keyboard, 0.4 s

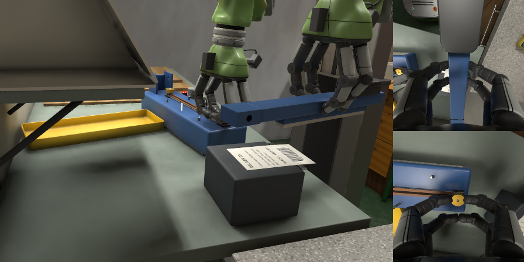R 52 218 648, -7 100 -5, 61 0 -79, 16, tips 19 -16 131, 18 16 131, -18 7 127, -18 -7 127. L 203 132 518, 0 100 0, 52 0 -86, 29, tips 19 22 146, 18 -23 146, -18 -23 146, -18 22 146. Base. Camera 292, 2 35 94, 100 -5 0

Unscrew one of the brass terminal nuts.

R> d14 s5 q49 x14 thumb -1 -3 1 index 0 5 2 middle 0 4 2 ring 0 -3 1 L> x15
